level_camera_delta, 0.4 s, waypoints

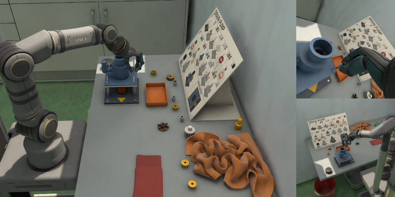R -64 673 1001, 0 100 0, 85 0 53, 7, tips 13 30 104, 17 51 105, 4 47 104. Base. Camera 809, -1 63 77, 100 1 0

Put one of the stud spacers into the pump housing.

R499503499503500498493t502508497i500491497m500500499 B500500500
